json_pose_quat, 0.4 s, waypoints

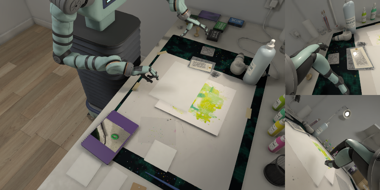R 407 -179 80, 60 19 -77, 73 27 63, 13, tips 13 21 105, 13 57 106, 5 37 62. L 470 188 114, 23 -30 -93, -84 -55 -3, 81, tips 13 31 89, 18 -110 90, 4 -111 91. Camera 689 -777 776, -32 55 -78, 87 49 -1
{"right": {"position": [0.407, -0.179, 0.080], "rotation": [0.205, 0.544, 0.769, 0.266], "gripper": 0.013, "thumb": [0.013, 0.021, 0.105], "index": [0.013, 0.057, 0.106], "middle": [0.005, 0.037, 0.062]}, "left": {"position": [0.470, 0.188, 0.114], "rotation": [0.078, 0.862, -0.469, 0.175], "gripper": 0.081, "thumb": [0.013, 0.031, 0.089], "index": [0.018, -0.110, 0.090], "middle": [0.004, -0.111, 0.091]}}

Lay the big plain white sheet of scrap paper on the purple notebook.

{"right": {"position": [0.436, -0.131, 0.072], "rotation": [0.168, 0.511, 0.802, 0.261], "thumb": [0.013, 0.022, 0.105]}, "left": {"position": [0.469, 0.187, 0.114], "rotation": [0.078, 0.862, -0.470, 0.174], "thumb": [0.012, 0.031, 0.089], "index": [0.018, -0.111, 0.090], "middle": [0.004, -0.110, 0.091]}}
